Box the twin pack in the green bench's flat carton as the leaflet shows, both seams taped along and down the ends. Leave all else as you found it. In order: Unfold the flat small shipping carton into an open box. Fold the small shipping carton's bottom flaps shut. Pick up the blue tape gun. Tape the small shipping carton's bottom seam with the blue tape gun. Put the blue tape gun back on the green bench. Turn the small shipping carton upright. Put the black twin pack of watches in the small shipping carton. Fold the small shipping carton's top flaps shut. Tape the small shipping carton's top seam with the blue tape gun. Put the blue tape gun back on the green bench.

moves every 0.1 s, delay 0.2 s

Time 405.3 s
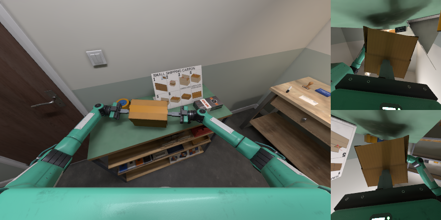C548 R503641362400501509492538408000e611627281 L445641368600501492508461592000e382624280 E500548

R494499501542499497500e483511499 L504499499543499497500
R494498501542499498500e483510499 L504499498542499497500
R494499501543499498500e483509500 L504498498542500498500
R494499501543499498500e483509500 L504499499543499499500
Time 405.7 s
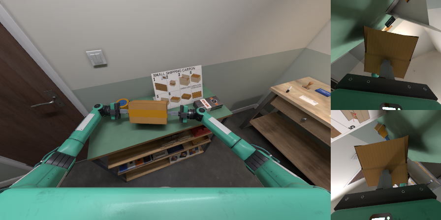C548 R502641364400500507497589454000e605632279 L444641368600500493503411546000e386628279 E500548

R494498502542499498500e483508501 L504499499543499498500
R494498501542499498500e483508501 L504499499542499498500
R494498501543499498500e483507501 L504499499543500498500
R494499501542499498500e484507501 L504499499543500499500
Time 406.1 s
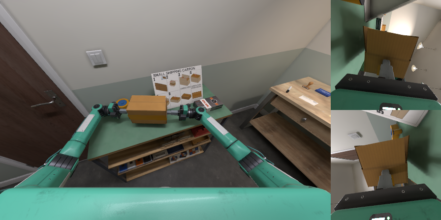C548 R502641365400500506501600507000e601634279 L444641368600500494499400493000e388630278 E500548

R494499501542499499500e484506501 L504499499543499499500
R494499501543499499500e484506501 L504499499543499499500
R494498500543499499500e484505501 L504499499543499499500
R495499500542499498500e485504502 L505500499542499500500
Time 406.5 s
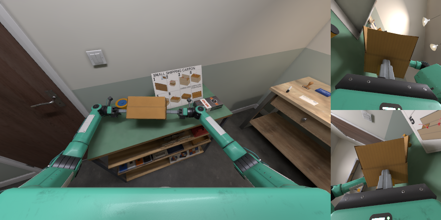C548 R501641366400500504503577564000e595637278 L443641369600500495497424436000e391632278 E500548

R495501500542498496500e489501503 L505502499542500503500
R496506499540497491500e496498505 L505507499540502508500
R496518498530496481500 L504518499531504518500
R497529498518497473500 L504529499520503527500
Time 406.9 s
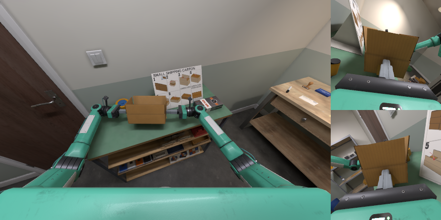C548 R501642367400504503504525597000e591639278 L443642369600504496497475403000e393633277 E500548

R497531498509498472500 L504531499510502528500
R497528497503499475500 L504529498504501525500
R497522498500499481500 L504523498501501519500
R497516499499499487500 L503517498500500513500
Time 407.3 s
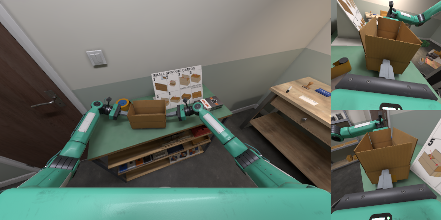C548 R501655367410542504504500600000e598632284 L442655369591542497496500400000e388630277 E500548

R496509498 L504509499500500507500
R496507498500500497500
L505501500
hold
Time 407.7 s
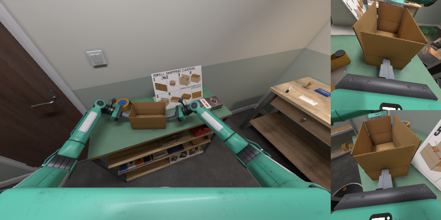C548 R502658368415552503503500600000e599630287 L441659369585553497496500400000e387629278 E500548

R498507497 L503499500
R508505497499500497500 L492497500500500501500
R519496497499500495500 L481491500500500503500
R518471496500500491500 L482471501501500509500
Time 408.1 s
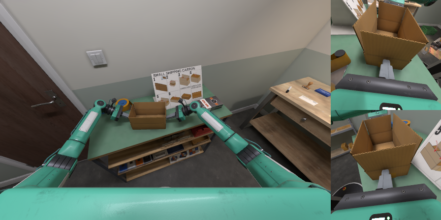C548 R502659367415553503503500600000e599630286 L441659369585553497496500400000e387629278 E500548

R509452493500500486500 L493451502501500514500
R500440493500500483500e512462531 L502440504500500517500
R492441493500500483500 L509441505500501517500
R471459492499499488500 L530459507500501512500
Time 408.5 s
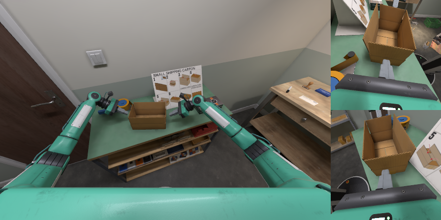C548 R508645365424565503504500600000e606624289 L436645370575566498497500400000e381624279 E500548

R450480491499499493500 L550480508500500506500
R441496491 L560496508500500502500
R444501492 L558501507
R455502493 L547502504
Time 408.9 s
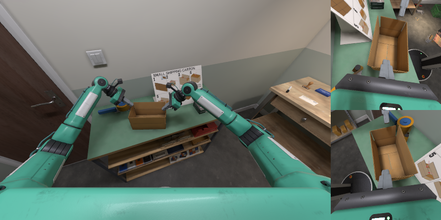C548 R493631362436577502503500600000e600613302 L451631374565576498496500400000e383617289 E500548

R468501494 L534500502
R484500496 L518500500
R495499498
hold
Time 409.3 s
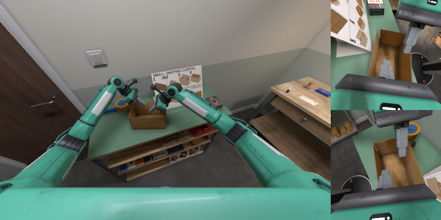C548 R475632360436577502503500600000e585614307 L468632375564577497496500400000e394619296 E500548

hold
hold
R495510497500499500500 L506511502500499500500
R490521494500498500500 L511522505500497500500
R489525488500497500500 L512524511500497500500
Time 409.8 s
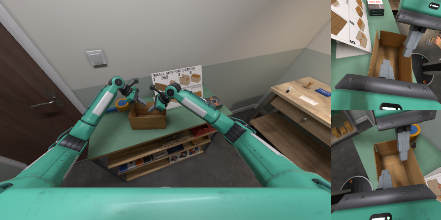C548 R474632360436577502503500600000e584614307 L469632376565576498496500400000e395619296 E500548

R492520483 L509519517500497500500
R496511478501499500500 L506511521
R500504476 L503504521
R501502483 L501499514
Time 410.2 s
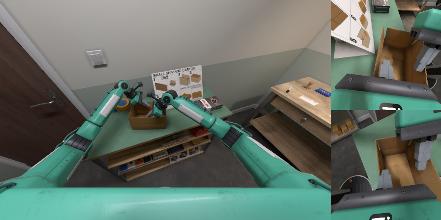C548 R470642355436577500500500600000e582618305 L473642381565576500500500400000e400621297 E500548

R501501492499499500500
R500500496
hold
R500499498 L499497499
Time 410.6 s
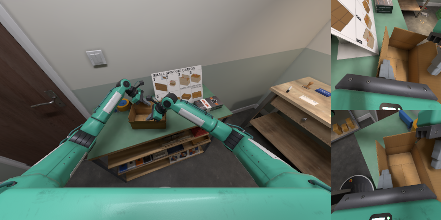C548 R470642350436577500499499600000e584620303 L474643386565576499500499400000e404619301 E500548

R500495508 L499493489
R501488518 L498486479
R506472520 L493470477
R515459519500500500540 L484458479501500501540
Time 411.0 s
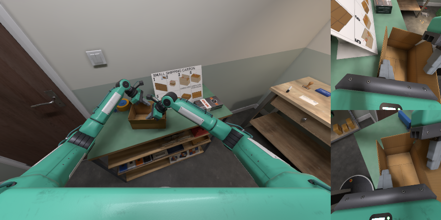C548 R470641353436577500499500600000e583619303 L473641383565576500501500400000e402619300 E500548

R533465518501500499540 L465464483503500506540e469484494
R550478518502500498540 L448479488506498512540
R559490520505499495540 L441490495511496522540
R561496522507497491540 L442496501515494531540
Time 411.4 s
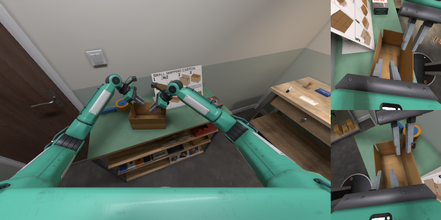C548 R480628361437577500499499600032e586612308 L462628376560580504502503400032e392617296 E500548

R561499522508497489540 L446496504516494533540
R561500523508497489530 L451496504515495530530
R561500523507497489500 L461496502512496524500
R561499523506497489500 L472497501508496517500
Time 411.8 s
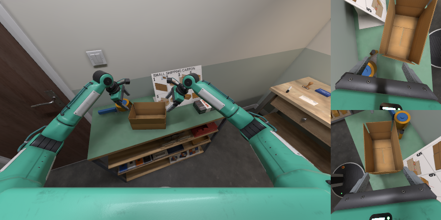C548 R506627371447585506495489599109e600606307 L438626377521594527503527404109e377608291 E500548

R561500523506497489500e523481497 L485497500504498510500
R561502523505496489500e521481497
R561503522505496489500
R561504522504497489500
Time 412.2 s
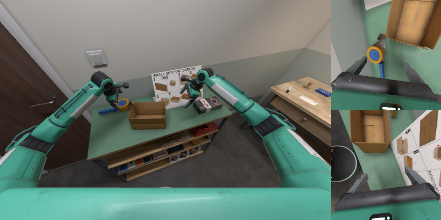C548 R532627381461591512487482598110e612598305 L428625378500593537500537407110e371604289 E500548

R560507522504497489500
R560510522503497489500
R558514521502497489500
R557518521502497489500
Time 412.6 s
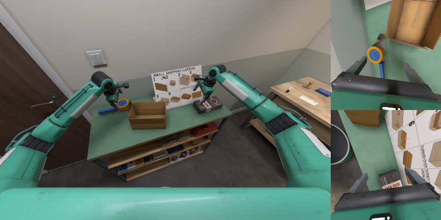C548 R558630391475596515479479595110e618592303 L428625378500593537500537407110e371604289 E500548

R552520519502497490500
R546520516502497491500
R536517512501498493500
R525513509500499495500
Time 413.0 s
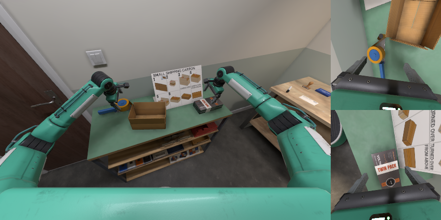C548 R582638400488598516471481594110e620589303 L428625378500593537500537407110e371604289 E500548

R512506504
hold
hold
hold
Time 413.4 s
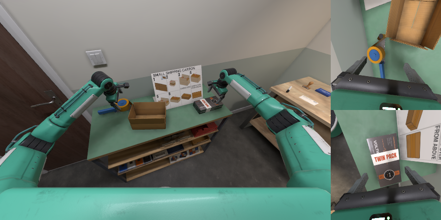C548 R591643403494599516468483593110e619589304 L428625378500593537500537407110e371604289 E500548

R500499499
hold
L499500499
hold
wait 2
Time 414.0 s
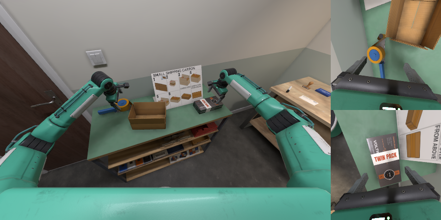C548 R591643403494599516469483593110e619589304 L428625378500593537500537407110e371604289 E500548

R500511500
R499523501e491506504
R499530501500499500500
R499529502
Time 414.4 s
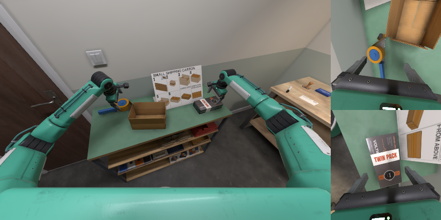C548 R591646404494599516469483593110e619590304 L427625378500593537500537407110e371604289 E500548

R499525502 L500499499
R499519503
R497511506
R496504509
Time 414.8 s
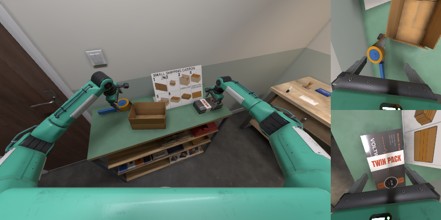C548 R591658405494599516468483593110e615593305 L427626378500593537500537407110e371604289 E500548

R497501507498500499500
R499502502495500497500
R499503500493500497500
R499503499492500497500
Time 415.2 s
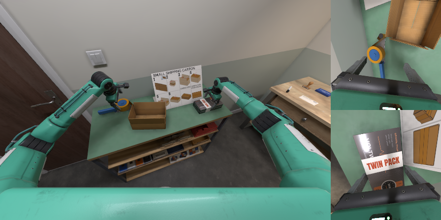C548 R590661408495599513468486594110e609594308 L427625378500593537500537407110e371604289 E500548

R499503499493500497500
R499501499494500498500
R500500498496500499500
hold
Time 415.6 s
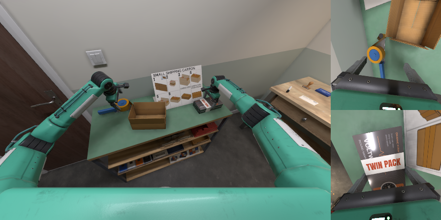C548 R589663409499600502467497594110e599591314 L427626378500593537500537407110e371604289 E500548

hold
R500499497501500500460
R500499497501500500460
R500499498500500500460
